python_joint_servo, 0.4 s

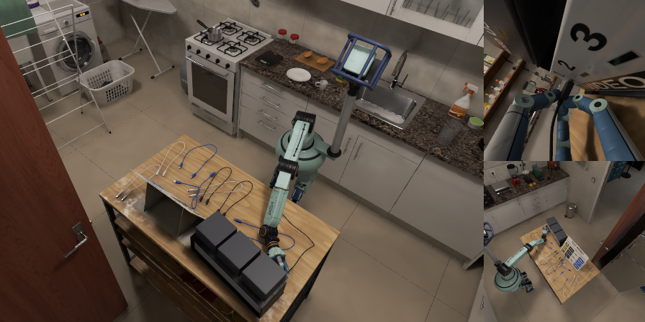R joints -18 84 39 135 50 34, 766 411 56, 63 77 3, -2 5 -100, 4, tips 0 -14 146, 0 7 142, -8 2 145. Torso joints 291. Base. Camera 1502 632 1574, -57 -40 -72, -62 78 6
arm.servo_j([-0.321, 1.463, 0.679, 2.359, 0.866, 0.596])
arm.gripper.move(0.004)
arm.move_thumb(0.000, -0.014, 0.146)
arm.move_index(0.000, 0.007, 0.142)
arm.move_middle(-0.008, 0.002, 0.145)
torso.move(0.291)
base.move(0.000, 0.000, 0.000)

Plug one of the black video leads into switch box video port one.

arm.servo_j([-0.316, 1.500, 0.600, 2.333, 0.830, 0.642])
arm.gripper.move(0.018)
arm.move_thumb(0.000, 0.011, 0.131)
arm.move_index(-0.016, -0.010, 0.125)
arm.move_middle(0.019, -0.011, 0.124)
